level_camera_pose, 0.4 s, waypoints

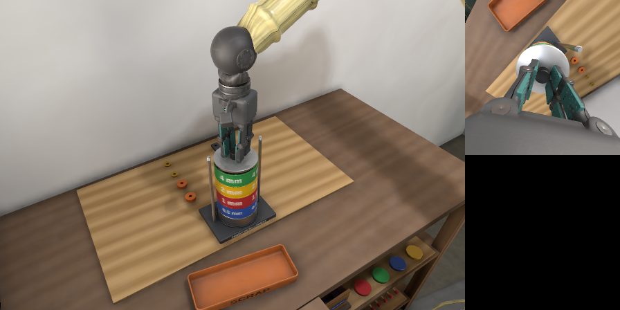R -7 506 609, -1 100 -2, -87 0 50, 25. Base. Camera 748, -2 65 76, 100 3 0
R498627402499600498413500550025 B500500500

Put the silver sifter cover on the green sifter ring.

R498628402499600498413500550014
